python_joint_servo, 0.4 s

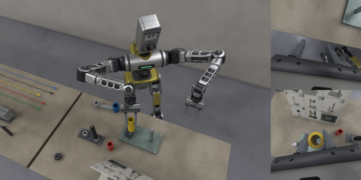R joints 128 41 -111 110 -98 76 77, 512 -174 297, 61 -9 -79, -14 -99 0, 42. L joints 123 61 -122 115 -83 62 18, 453 237 172, 29 -18 -94, -54 -84 0, 62. Torso joints 377. Base. Camera 1097 -229 1367, -61 9 -79, 17 99 -2
right.servo_j([2.240, 0.719, -1.932, 1.927, -1.719, 1.322, 1.342])
right.gripper.move(0.042)
left.servo_j([2.139, 1.072, -2.124, 2.005, -1.455, 1.090, 0.307])
left.gripper.move(0.062)
torso.move(0.377)
base.move(0.000, 0.000, 0.000)

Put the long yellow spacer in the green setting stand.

right.servo_j([2.242, 0.428, -1.855, 1.721, -1.625, 1.378, 1.409])
right.gripper.move(0.032)
left.servo_j([2.139, 1.073, -2.125, 2.006, -1.456, 1.089, 0.307])
